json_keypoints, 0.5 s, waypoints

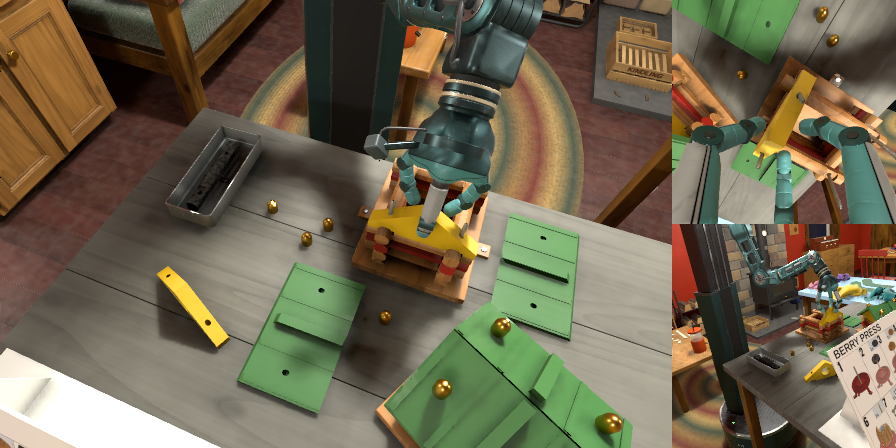R 495 20 136, 5 -4 -100, -89 45 -7, 44, tips 0 -33 152, 25 14 151, -25 14 151. Base. Camera 818 -150 590, -56 8 -82, 10 99 2
{"arm": {"points": [488.5, 24.9, 255.7, 523.5, 5.9, 138.1, 466.7, 34.8, 133.9], "thumb": [0.0, -33.3, 152.4], "index": [25.1, 14.5, 151.2], "middle": [-24.7, 14.3, 150.9]}, "base": [0.0, 0.0, 0.000]}

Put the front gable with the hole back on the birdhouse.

{"arm": {"points": [495.6, -3.2, 306.8, 530.1, -22.5, 188.8, 472.5, 9.2, 185.2], "thumb": [0.0, -32.2, 152.5], "index": [27.0, 15.3, 152.5], "middle": [-26.8, 15.1, 152.3]}, "base": [0.2, 0.0, 0.000]}
